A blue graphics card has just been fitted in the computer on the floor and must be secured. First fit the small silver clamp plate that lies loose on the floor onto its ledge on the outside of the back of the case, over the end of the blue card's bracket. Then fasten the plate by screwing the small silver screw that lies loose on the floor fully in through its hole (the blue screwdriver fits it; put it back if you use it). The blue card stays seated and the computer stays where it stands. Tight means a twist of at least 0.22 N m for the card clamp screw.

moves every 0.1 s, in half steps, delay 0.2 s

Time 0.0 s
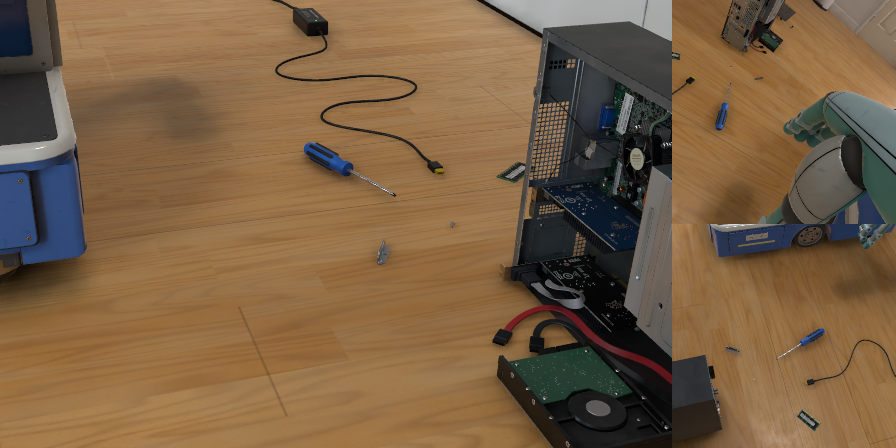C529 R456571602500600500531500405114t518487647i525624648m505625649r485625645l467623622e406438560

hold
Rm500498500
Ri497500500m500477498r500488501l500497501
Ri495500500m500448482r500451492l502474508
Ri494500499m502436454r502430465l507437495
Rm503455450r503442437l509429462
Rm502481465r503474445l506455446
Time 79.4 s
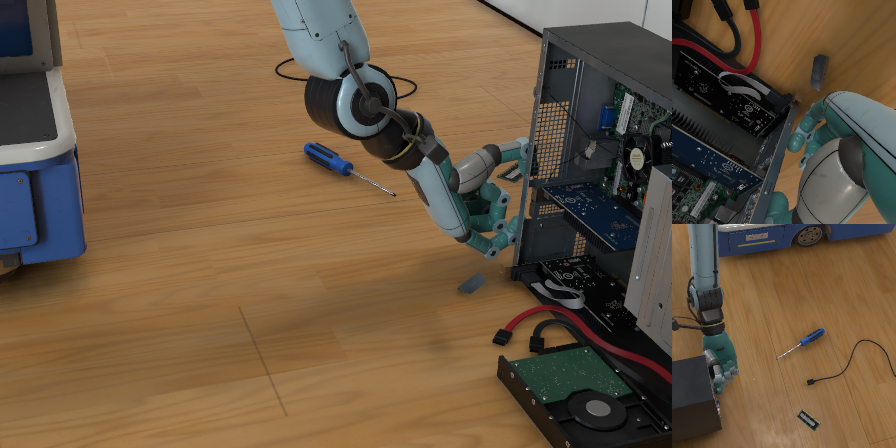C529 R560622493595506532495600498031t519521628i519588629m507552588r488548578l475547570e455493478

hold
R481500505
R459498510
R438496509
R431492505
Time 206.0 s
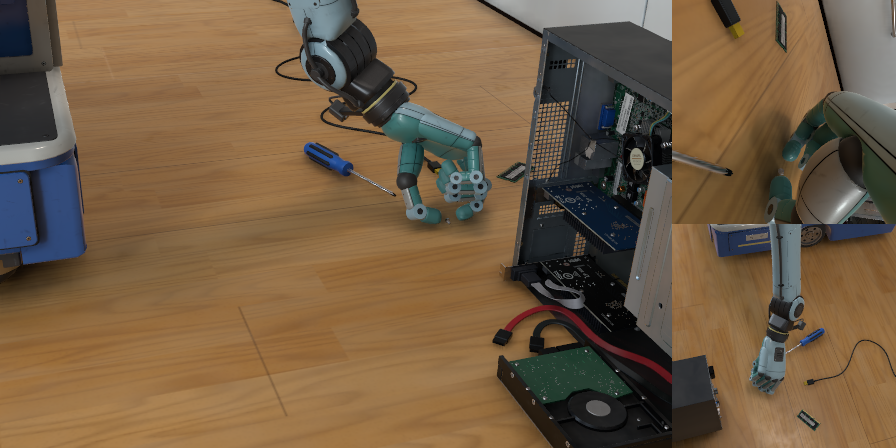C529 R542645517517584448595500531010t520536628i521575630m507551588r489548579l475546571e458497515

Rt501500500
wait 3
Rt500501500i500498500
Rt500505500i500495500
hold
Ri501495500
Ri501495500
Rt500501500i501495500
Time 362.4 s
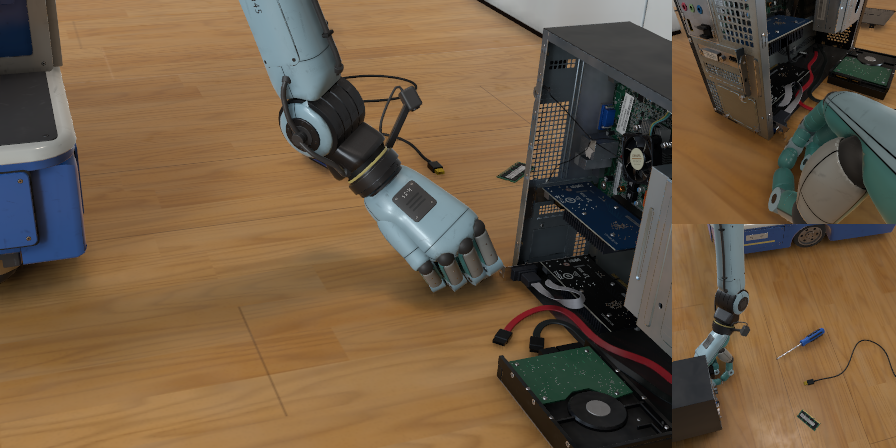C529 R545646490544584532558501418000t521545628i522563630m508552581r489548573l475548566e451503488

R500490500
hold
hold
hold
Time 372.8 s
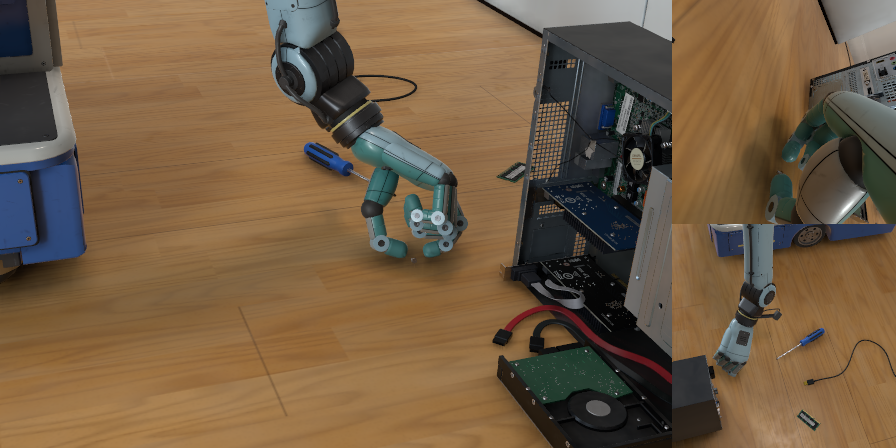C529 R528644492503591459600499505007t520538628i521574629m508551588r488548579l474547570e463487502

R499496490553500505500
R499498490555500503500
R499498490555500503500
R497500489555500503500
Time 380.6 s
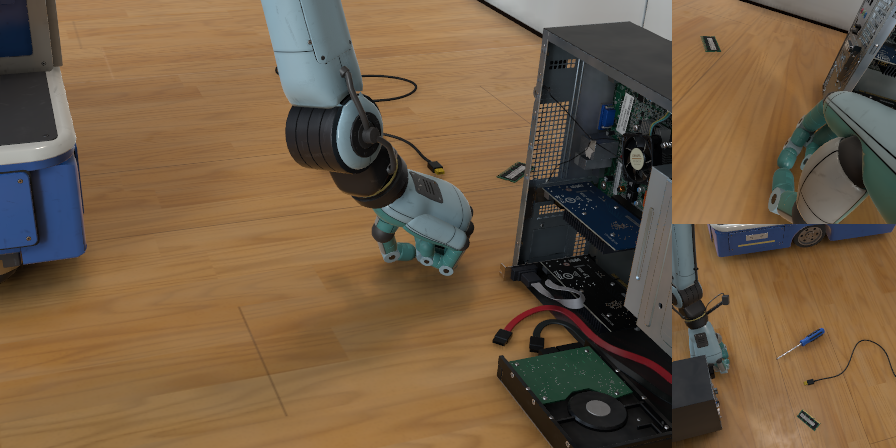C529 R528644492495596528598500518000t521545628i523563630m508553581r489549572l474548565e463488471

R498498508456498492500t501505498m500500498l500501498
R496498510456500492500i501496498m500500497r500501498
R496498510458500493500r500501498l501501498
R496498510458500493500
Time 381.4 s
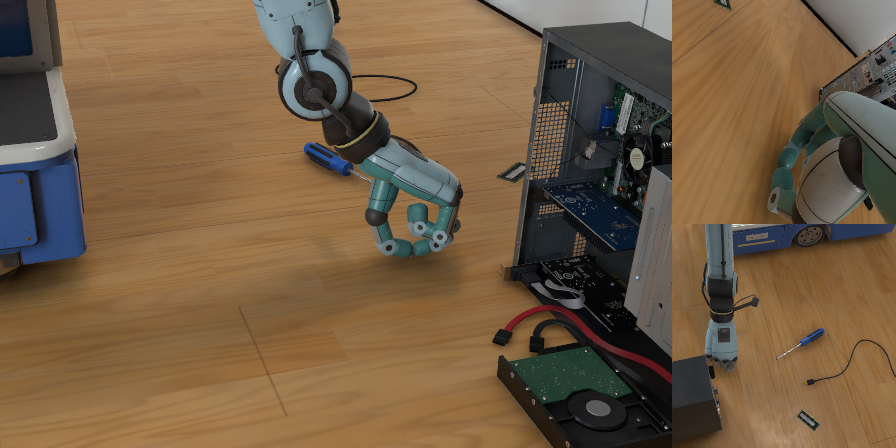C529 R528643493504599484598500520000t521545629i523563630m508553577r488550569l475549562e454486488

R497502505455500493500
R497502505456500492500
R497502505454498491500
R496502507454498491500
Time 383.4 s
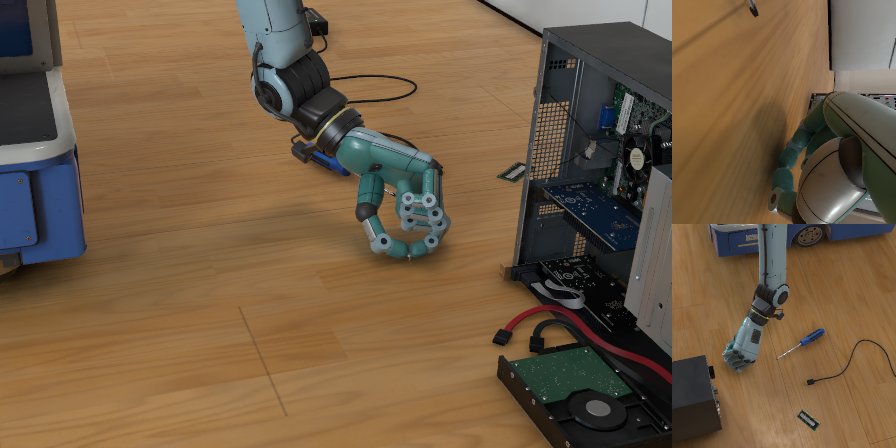C529 R527644493515570430598501521000t521545628i522563630m508552580r488549571l474548564e453499510

hold
hold
R500502500
hold
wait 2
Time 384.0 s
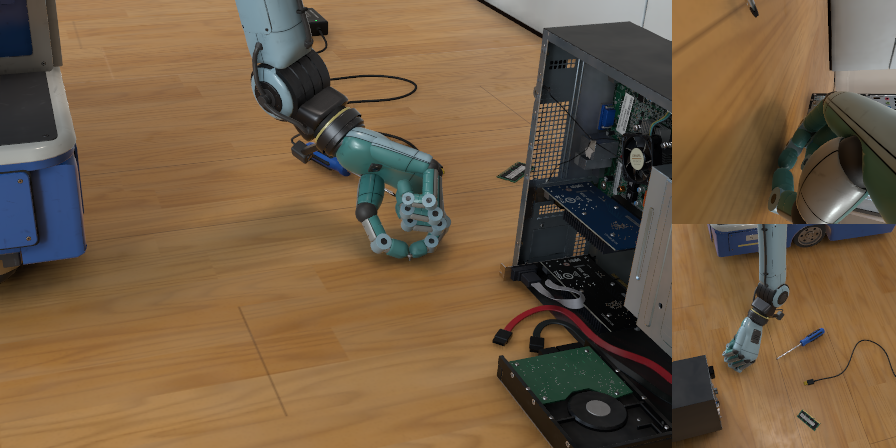C529 R527644493515570430598500521000t521545628i522563630m508552580r488549571l474548564e453499510

hold
hold
R500500500
Rt501502499m499500501r500500501l501500501
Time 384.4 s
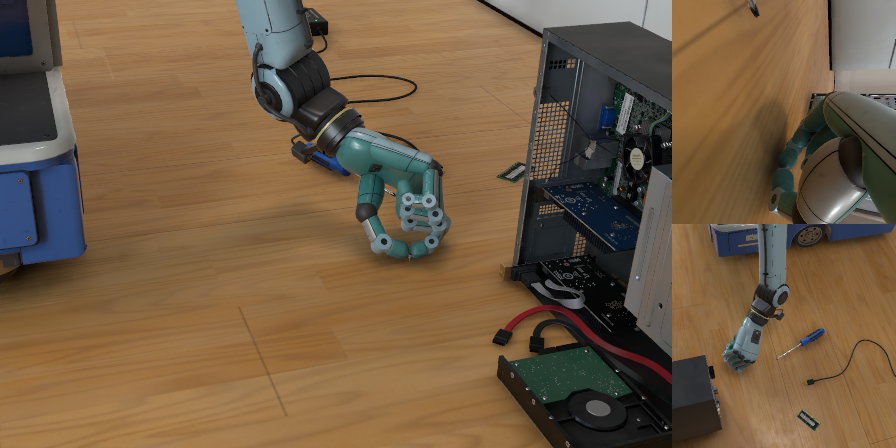C529 R527644493515570430598501521000t521545628i522563630m508552580r488549571l474548564e453499510

Ri501498499m499500502r500500502
Ri500498499l501500502
Rm500500503r500499502
Rl500499502
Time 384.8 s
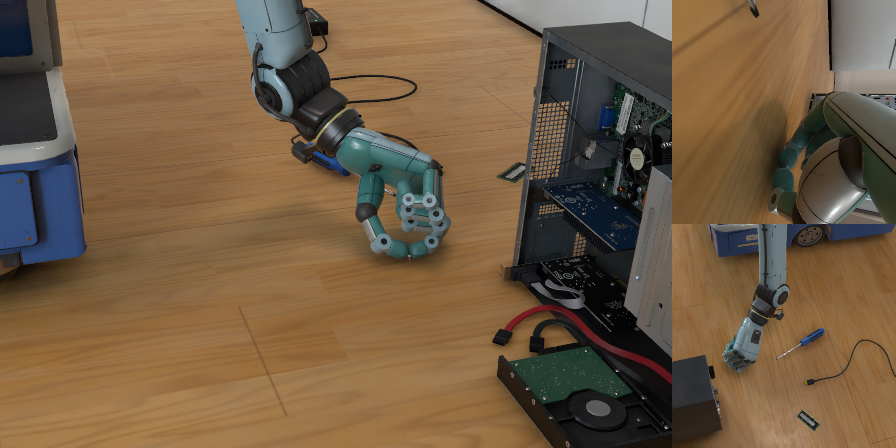C529 R527644493515570430598501521000t521545628i523563630m507552581r488549573l475548566e453499510

Rm500500502r500500502
Rm500500502
Rt500501499r500500501
Rt500501500i500499500
Rm500500499
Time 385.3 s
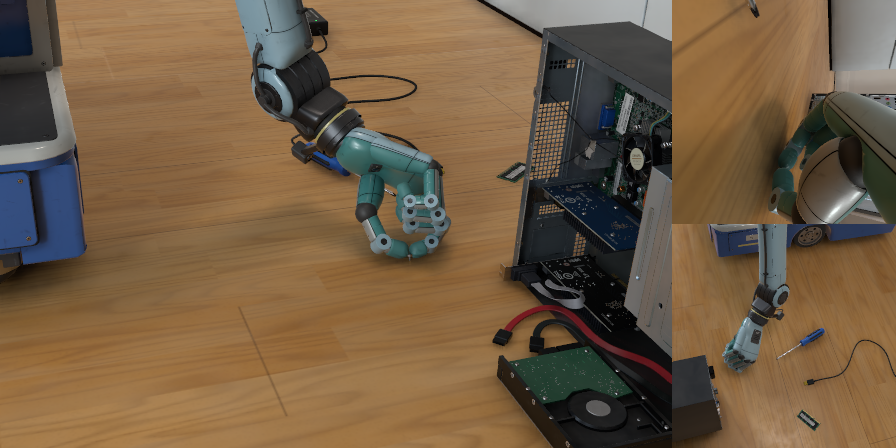C529 R527644493515570430598501521000t521544628i522563630m508552584r488549575l474547568e453499510

Rt500499500i500501500
hold
Rt500498500i500502500
Rt500496500i499506500m500500502r500500501l500500501
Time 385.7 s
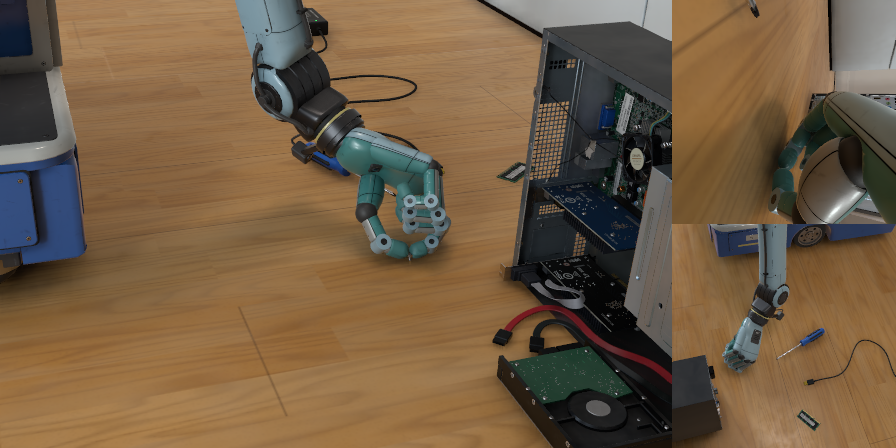C529 R527644493515570430598501521000t521544628i522563630m508552584r488548575l474547568e453499510

Rt500493500i499509500m500500503r500500502l500500502
Ri499508500r500500502
Rt500497500m500500503r500500502l501500502
hold
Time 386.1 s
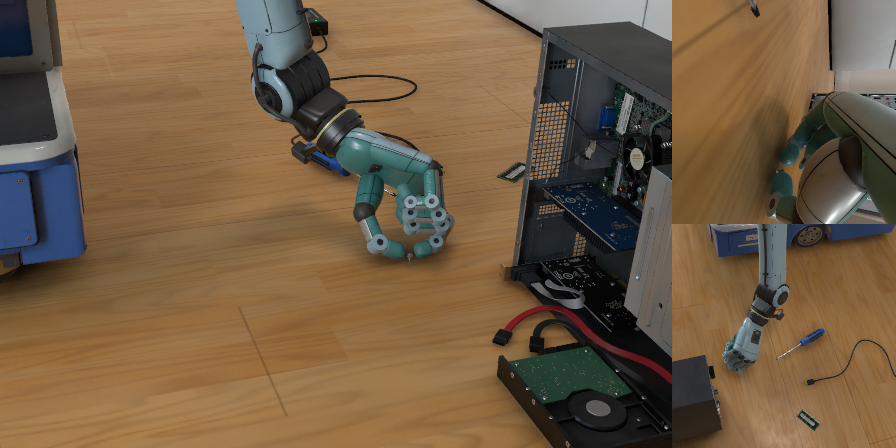C529 R527644493515570430598501521006t521538628i521572630m508552586r488548577l474547569e453499510

Rt500501500
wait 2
R501498498513500501500
R500494496527500505500
R501492494540500508500
R500492493544500508500e518444448
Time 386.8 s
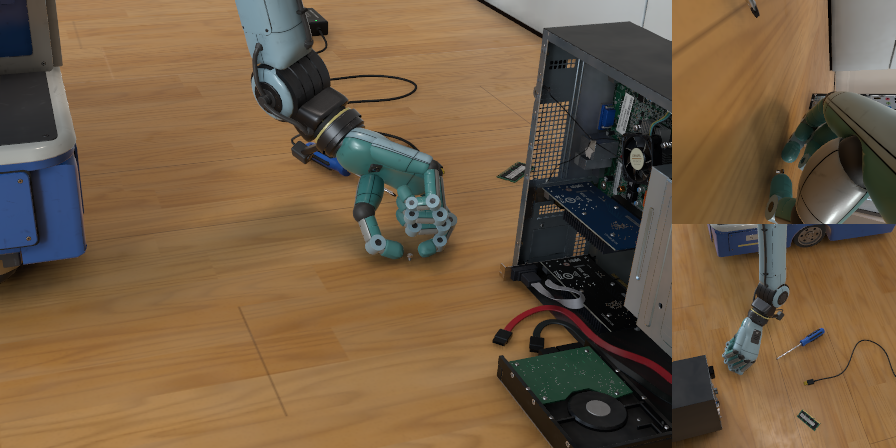C529 R527644493515571432598500521007t521538628i521574630m508551588r488548578l475547571e454497508

R501494491546502509500e511452441
R501496491548502511500
R501496491548502511500
R499496490548500511500
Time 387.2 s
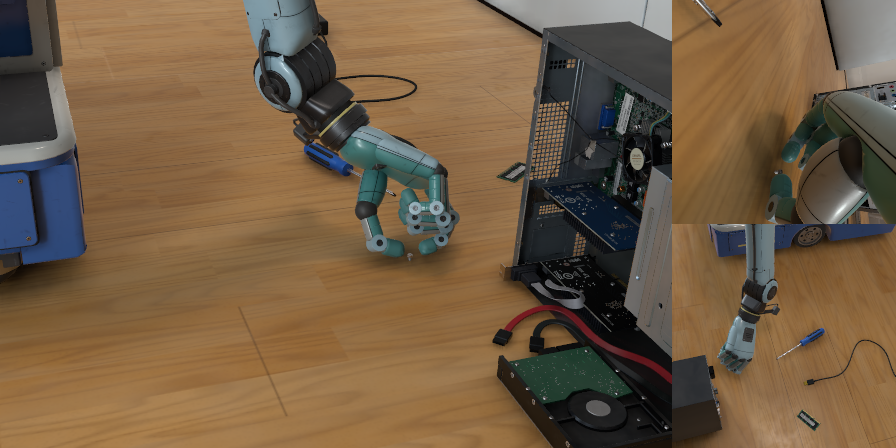C529 R527644493512585449598500521007t521538628i521574630m508551588r488548578l475547571e456490501

R500498493548500511500
R500498493548500511500
R501500491545500511500
R499502490543500510500
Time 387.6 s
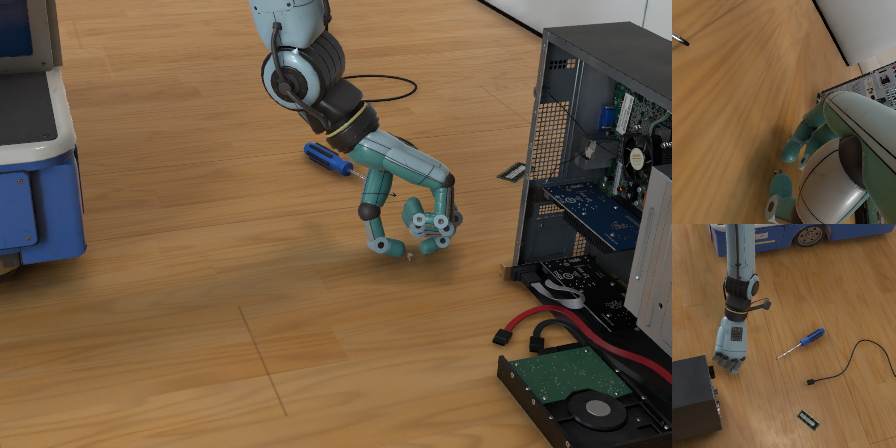C529 R528644493507596472598499521007t521538628i521574630m508551588r488548578l475547571e455487491

R500502488543500510500e510504438
R500504488543500510500
R500502493535500508500
hold
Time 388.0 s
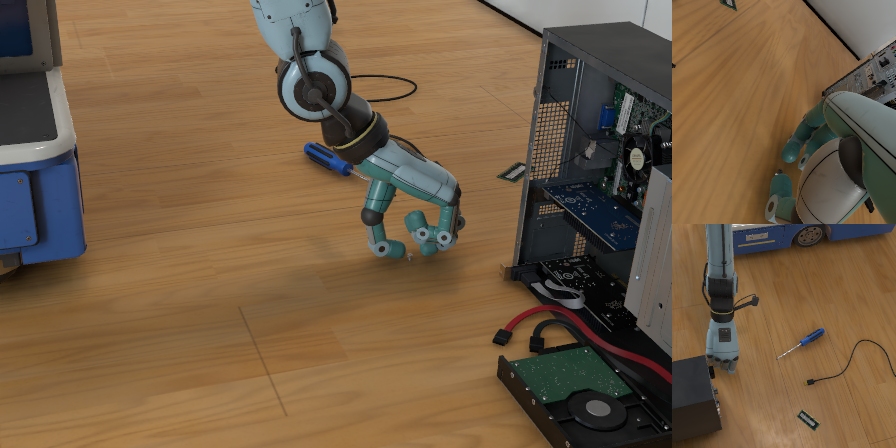C529 R527644493502600494598500521007t521538628i521574630m508551588r488548578l475547571e454487481

R497500501512500503500
R500500500
hold
hold
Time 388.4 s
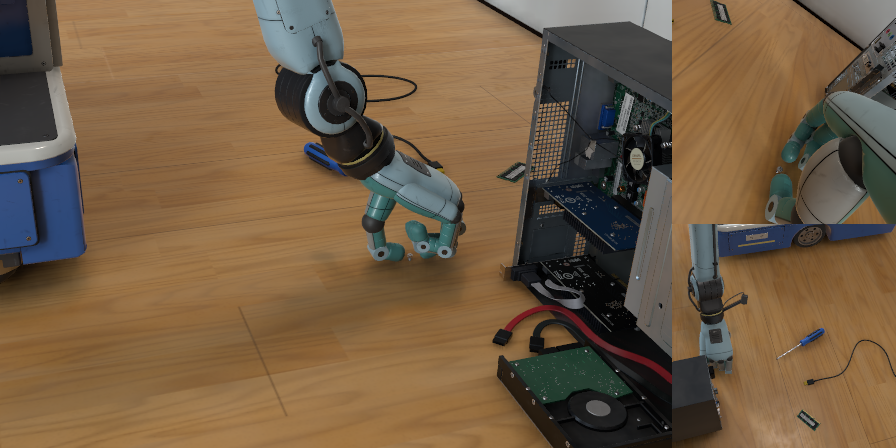C529 R527644493499600506598500521007t521538628i521574630m508551588r488548578l475547571e457487478

hold
R502500497
hold
hold
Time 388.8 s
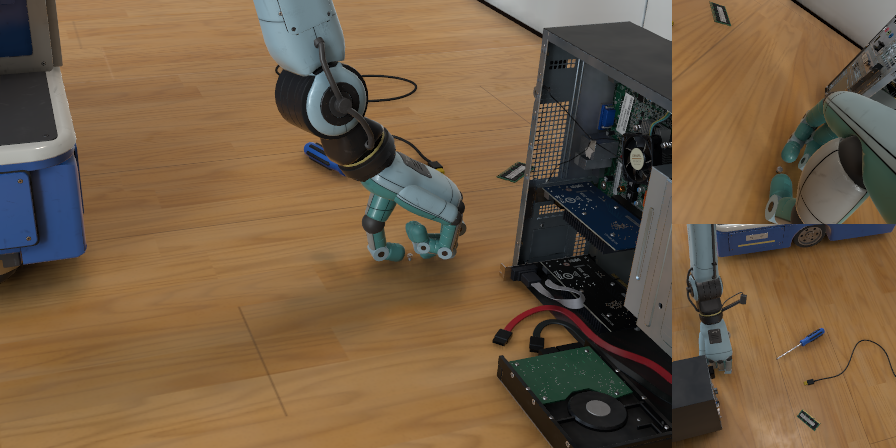C529 R527644493499600507598500521007t521538628i521574630m508551588r488548578l475547571e457487477

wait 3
R499500502
hold
hold
R500500500
hold
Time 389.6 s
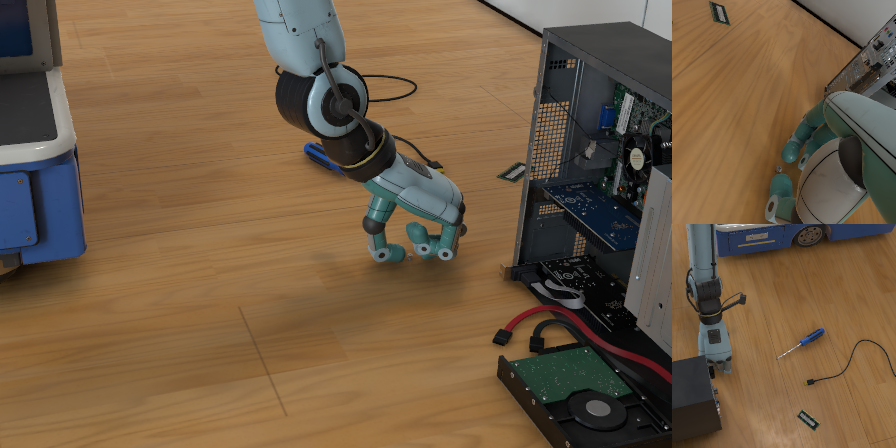C529 R527645492499600507598500521007t521538628i521574630m508551588r488548578l475547571e458487477

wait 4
Rt500503500i500496500
Rt500505500i500495500
Ri501494500
Rt500503500i501494500
Rt500503500i501494500
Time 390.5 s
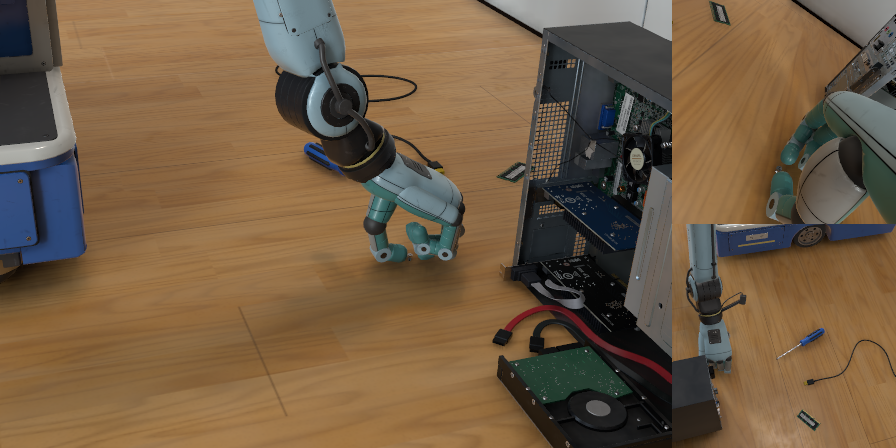C529 R527645492499600507598500521000t521542628i522569630m508551588r488548578l475547571e457487477

Rt500503500i500494500
Rt500504500
Rt500504500
Rt500505499i500499499
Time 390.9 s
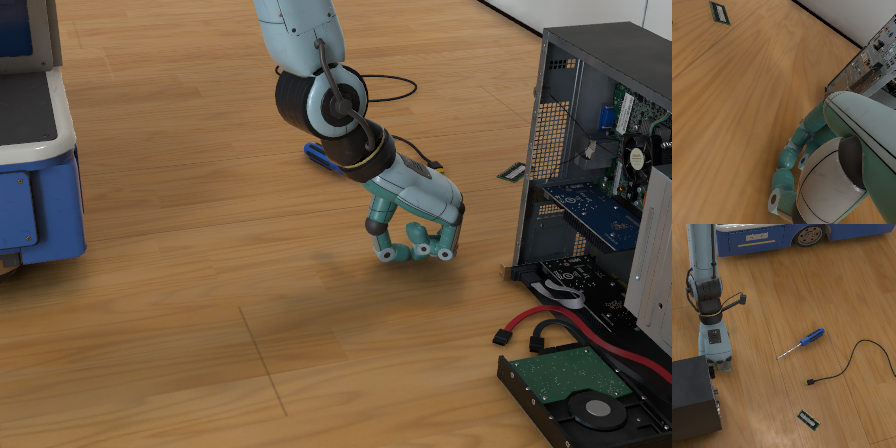C529 R527645492499600507598500521000t521545628i522563631m508551588r488548578l475547571e457487477

Rt500501499i500498499
Rt501502498i501496497m500500498r500500499l500500499
Rt501503498i501495497m500500496r500500496l500500497
Rl501500497
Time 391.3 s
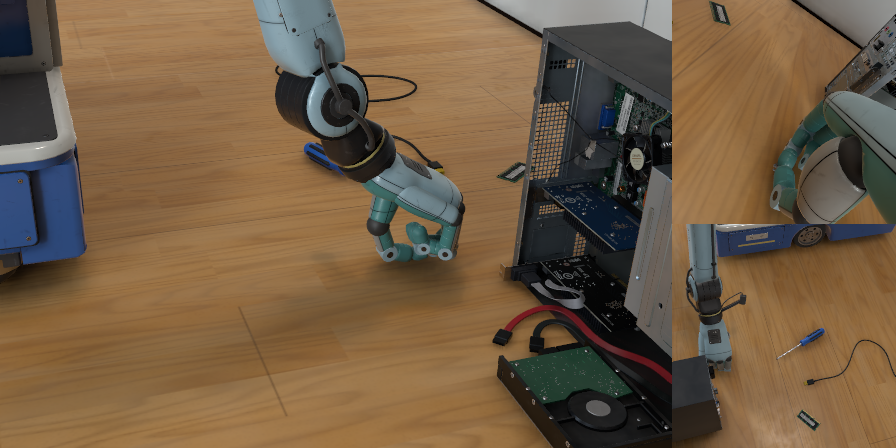C529 R527645492499600507598500521000t521547628i522562630m508551588r488548578l475547570e457487477

Rm500500496r500500497l501501497
Rm500500496r500500497l501501497
Rm500500496r500500497
Rm500500496r500500497l500500497
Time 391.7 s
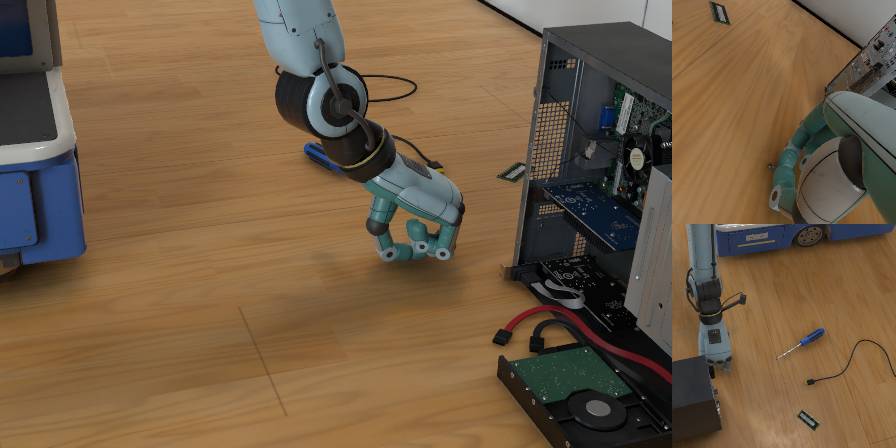C529 R527645492499600507598500521000t521547628i523561629m508552582r488548573l475548566e457487477

Rm500500497r500501497l500500497
Rt500503499m500501497l500501498
Rt500502499i500498499m500501500r499502499
Rt500501499m500500501r499501501l500500501
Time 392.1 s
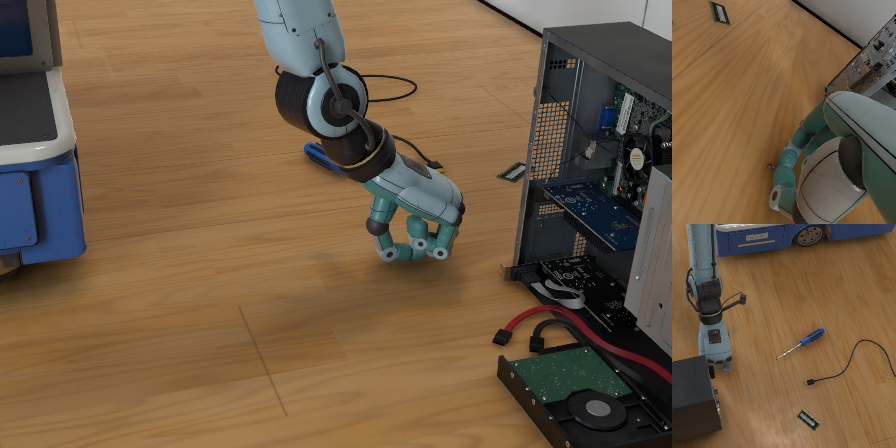C529 R527645492499600507598500521000t521547628i523561629m508552578r489549569l475548563e457487477

Rm500500502l500500502
Ri500498499m499500502r500499502
hold
Rl501499501
Rt500501499m500500501
R501498498i500499499
R499494497t500498500i500504500m500500503r500500502l500500502
R501492498496502500500t500493501i499510500m500498505r500498504l501499503
R501492503485502498500t500491500i498512500m500498505r500498504l501498504
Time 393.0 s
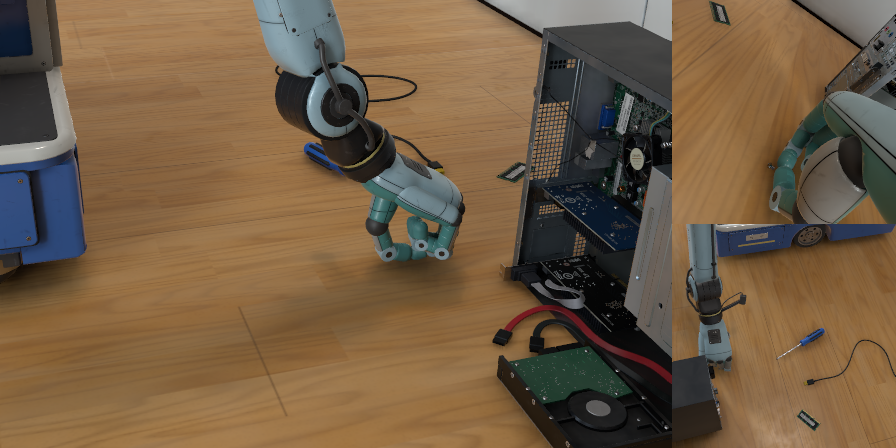C529 R527645492499600507598500521000t521547627i523562630m507552580r488549572l475547565e458487477

R499494509473502495500t500493500m500499504r500499503
R497494512465502492500i499505500r500500502l500500502e460502553
R494496513460502492500m500501502r500501502e479498560
R496496514459504491500l500501501e505492564
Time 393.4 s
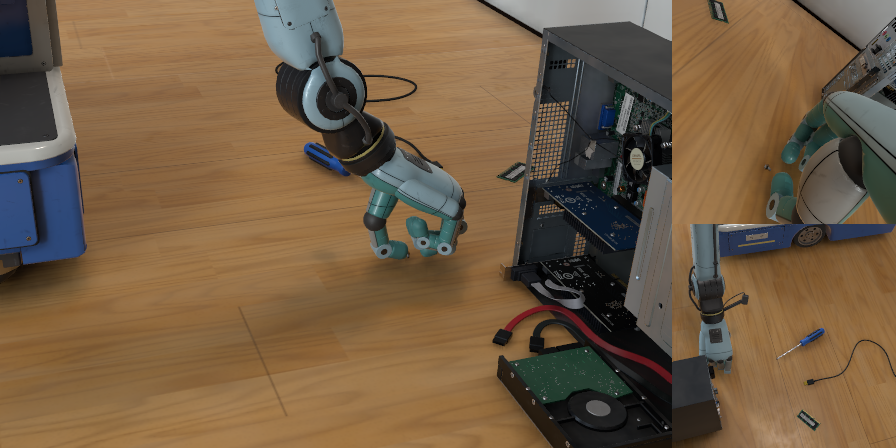C529 R528643492500600499598500520006t520538627i521574630m508550586r488547577l475545569e454487481

R494498513455504493500m500501501e520492571
R493500512452504494500m500501501
R495502511450504493500
R495502511449504492500
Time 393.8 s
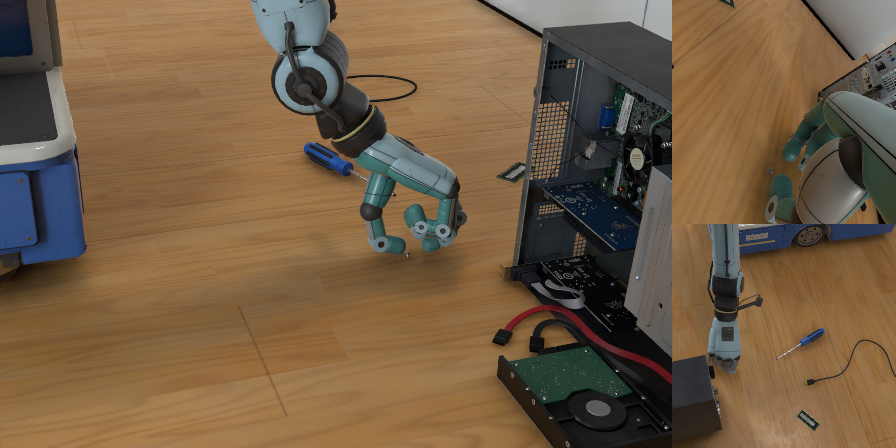C529 R528643493505597478598499519008t520537628i521576630m508551588r488548578l475546571e455486491

R495504511449504492500
R494504510449504492500
R494506510448504494500
R495508511449504495500e471566562
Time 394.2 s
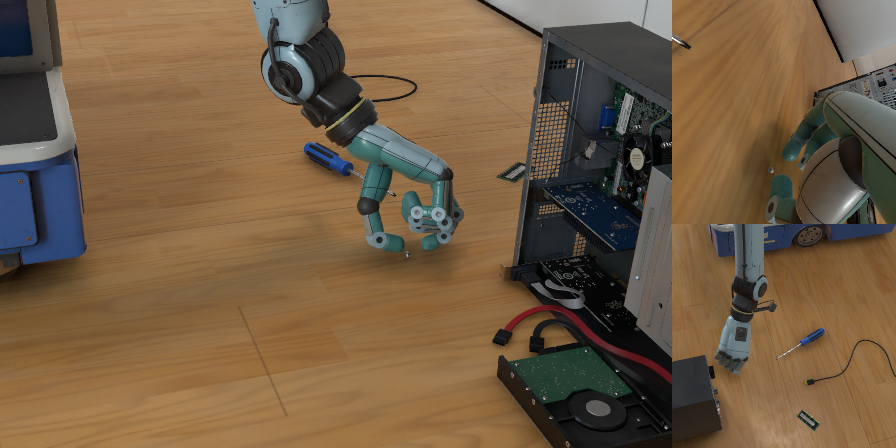C529 R527643494508588454599499517008t520537628i521576630m508552588r488548578l475546571e456489503

R494510513449504495500
R495508511459504494500
R495504509473502495500
hold
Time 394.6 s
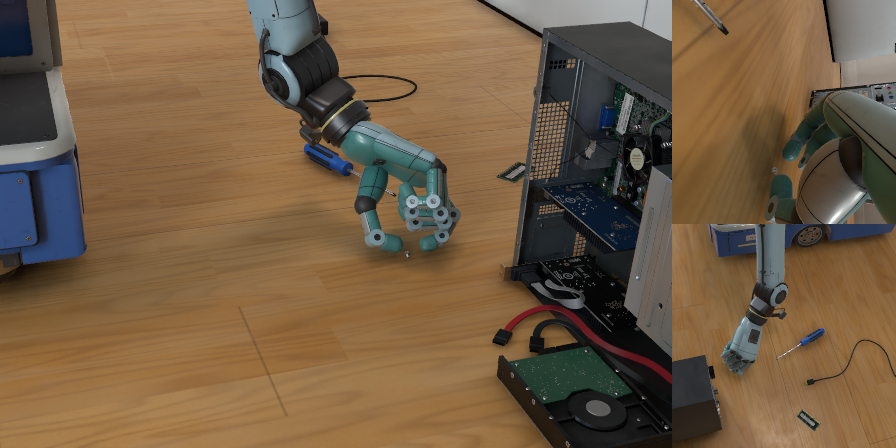C529 R527643494510573433599500515008t520537628i521576630m508552588r488548578l475546571e452499511

R499500502494500499500
hold
hold
hold
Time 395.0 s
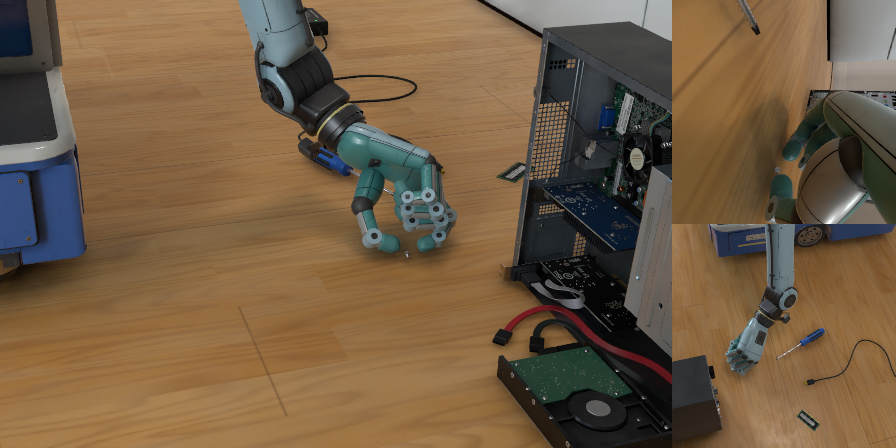C529 R527643495510567427599500514008t520537628i521576630m508552588r488548578l475546571e450502513

R501502498
R500502496
hold
R499502497
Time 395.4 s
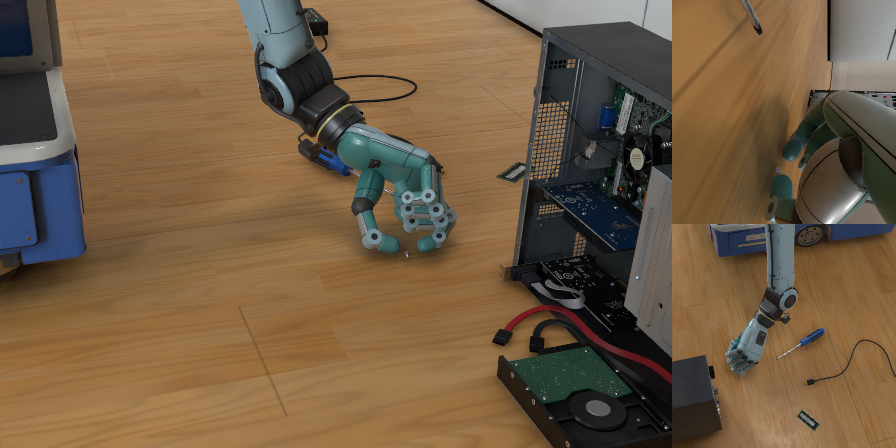C529 R527644495510567426599500514008t520537628i521576630m508552588r488548578l475546571e450503513

hold
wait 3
R500502500
hold
hold
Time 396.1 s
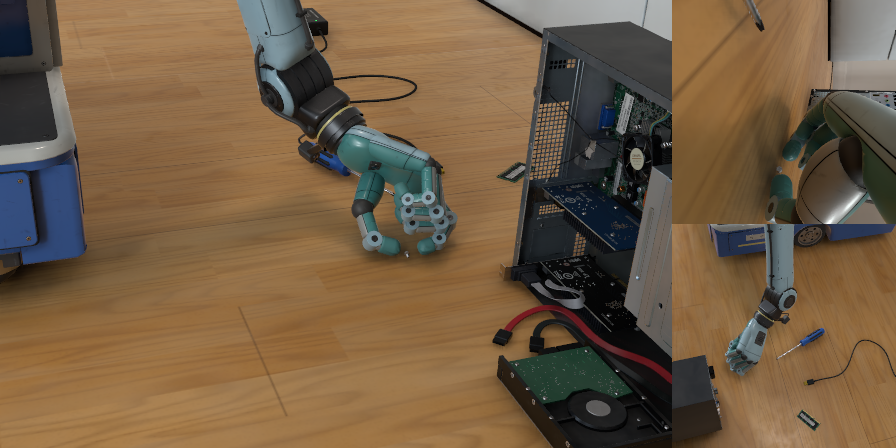C529 R527644494510567426599500514008t520537628i521576630m508552588r488548578l475546571e450503513

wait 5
Rt500502500i500497500
Rt500504500i500496500
hold
Ri500496500
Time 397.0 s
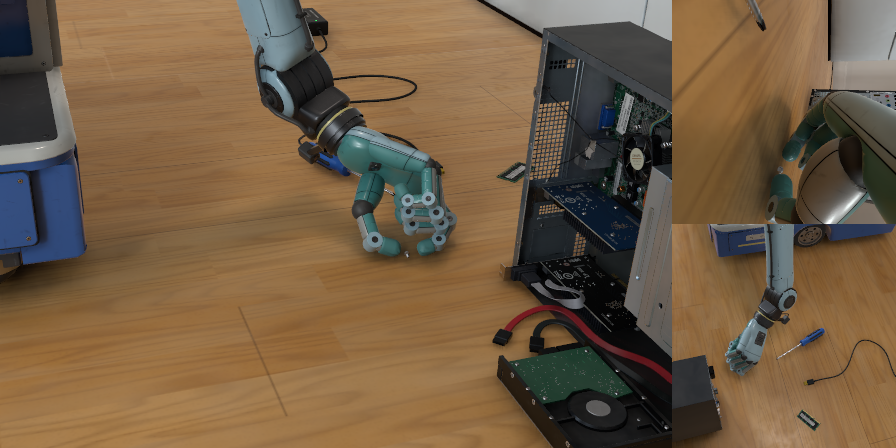C529 R527644494510567426599500514006t521539628i521573630m508552588r488548578l475546571e450503512

Rt500502500i500496500
Ri500496500
Rt500503501i501495500
Ri501495500
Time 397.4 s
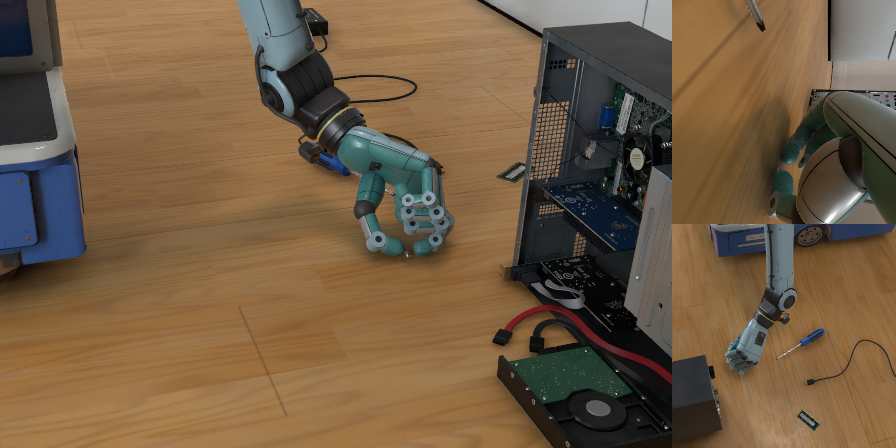C529 R527644494510567427599500514001t521542628i521570630m508552588r488548578l475546571e450503512

Rt500504500i501495500
R497502501t500504499i500495499
Rt500504499
Rt500504500
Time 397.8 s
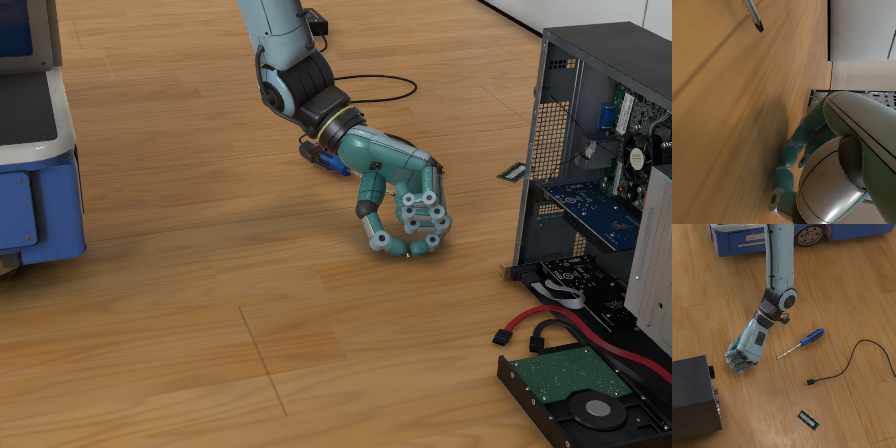C529 R527644495510567427599500514000t521546628i522565630m508552588r488548578l475546571e450503513

Rt500500499
Rt501502498i501496497m500500497r500500497l500500498
Ri501495497m500500496l501500497
Rt501503498m500500496r500500496
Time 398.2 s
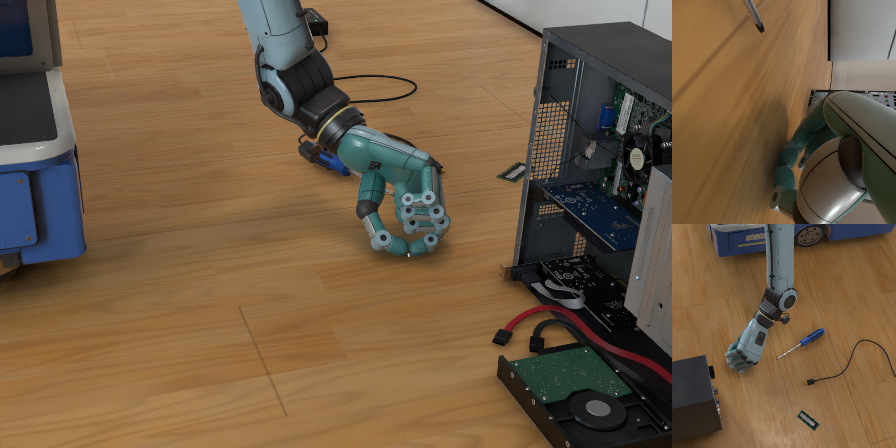C529 R527644495510567427599500514000t520547628i522564630m508552588r488548578l475547570e450503513

Rm500500496r500500497l501501497
Rt500504498m500500496r500500497l500500497
Rm500500496r500500497l500500497
Rm500500496r500501497l500501497
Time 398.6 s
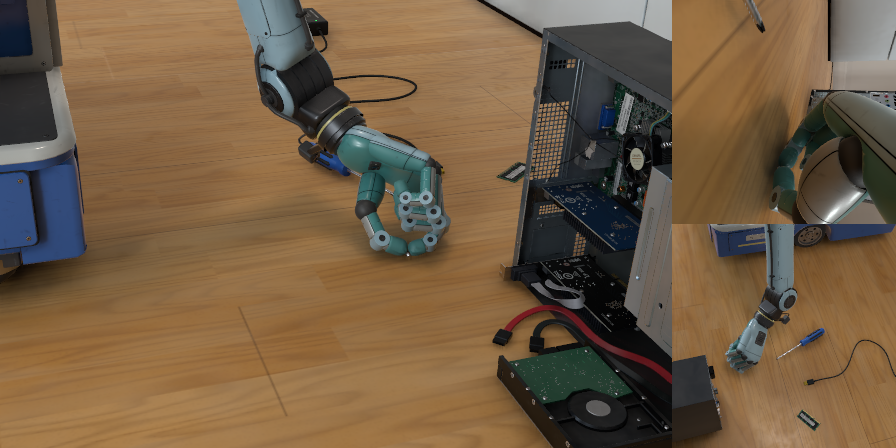C529 R527644495510567427599500514000t521546628i522564630m508552582r488548573l475547566e450503513

R500498500
R500494500m500501497r500501498l500501498
R500490500
R500488500t500503499i500497499m500501500r499502499l500501499
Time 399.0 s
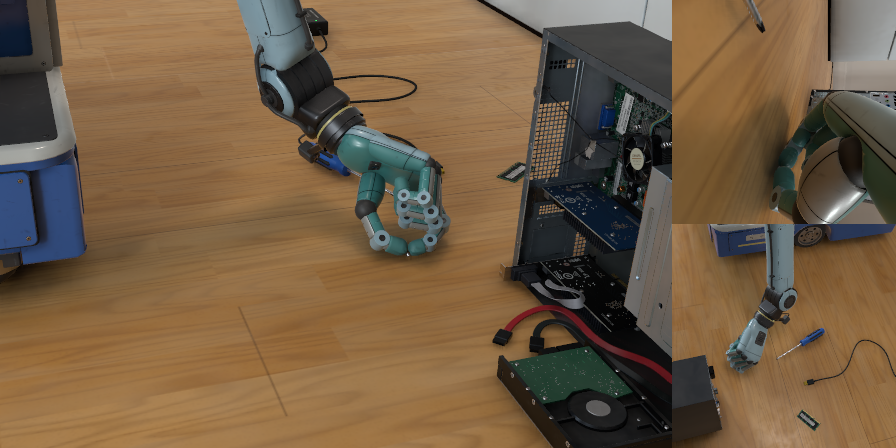C529 R527644495510567427599500514000t521546628i522564630m508552578r489549570l475548563e450503513

Rt500502499m500500502r499501500l500500501
Rm500499503r500500501
Rr500500502l501499502
Rm500500502r500500502
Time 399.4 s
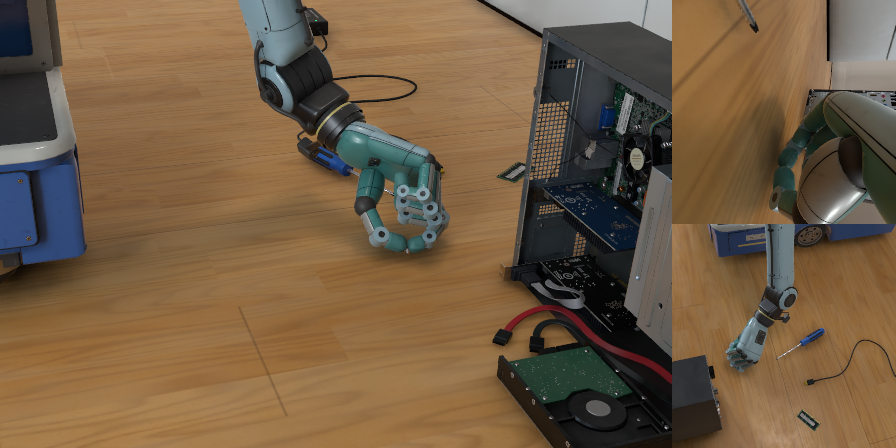C529 R526643495510567427599500514000t520546628i522564630m508553579r488550570l474548563e451501513

hold
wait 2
Re487506494
Re480512490
Re474514489
